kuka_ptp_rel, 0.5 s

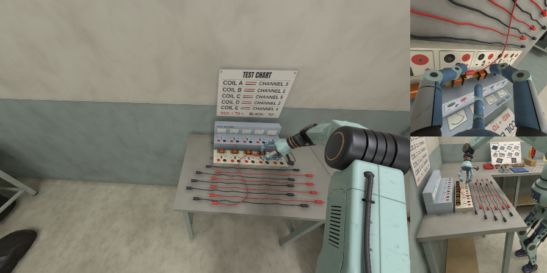R joints 23 47 72 44 67 -121, 596 -93 94, 16 58 -80, 20 78 60, 48, tips 0 -33 147, 27 16 147, -27 15 147. Torso joints 282. Base. Camera 56 215 691, 75 5 -66, 6 -100 0

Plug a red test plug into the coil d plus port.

PTP_REL {A1 -10.35, A2 -3.52, A3 -1.19, A4 -26.44, A5 -9.85, A6 33.82}
GRIP(48.1)
